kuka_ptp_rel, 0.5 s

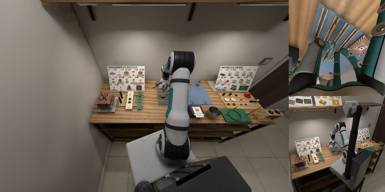R joints 26 43 92 -8 43 24, 587 -280 1012, 0 -10 -99, 71 -70 7, 21, tips 0 -19 147, 112 -37 129, 11 15 147, -11 15 146, -112 -36 129. Torso joints 821. Base. Camera 14 159 1761, 58 -22 -79, -35 -94 0

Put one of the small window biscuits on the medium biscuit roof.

PTP_REL {A1 7.08, A2 8.47, A3 -10.55, A4 -3.79, A5 4.23, A6 -16.48}
GRIP(21.2)
